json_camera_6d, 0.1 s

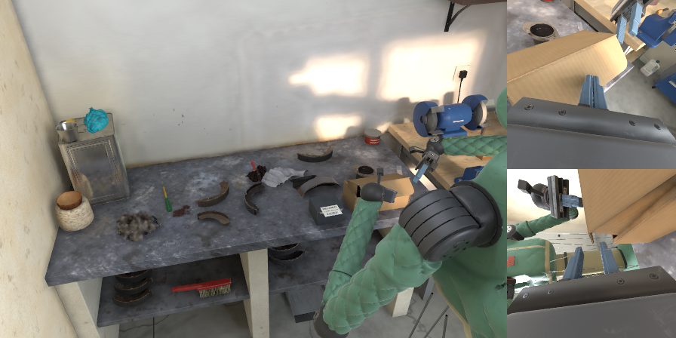R 705 39 1769, -59 69 -41, -5 48 87, 30. L 556 95 1708, 54 1 84, 80 32 -52, 0. Base. Camera 1209, -4 -82 -57
{"right": {"position": [0.705, 0.039, 1.769], "rotation": [-0.803, -0.541, 0.251, -0.051, 0.482, 0.875], "gripper": 0.030}, "left": {"position": [0.556, 0.095, 1.708], "rotation": [0.271, -0.948, -0.163, 0.796, 0.317, -0.515], "gripper": 0.000}, "base": [0.000, 0.000, 0.000]}

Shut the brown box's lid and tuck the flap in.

{"right": {"position": [0.693, 0.056, 1.757], "rotation": [-0.807, -0.510, 0.298, -0.033, 0.542, 0.840], "gripper": 0.030}, "left": {"position": [0.556, 0.095, 1.708], "rotation": [0.271, -0.949, -0.163, 0.796, 0.317, -0.515], "gripper": 0.005}, "base": [0.000, 0.000, 0.000]}
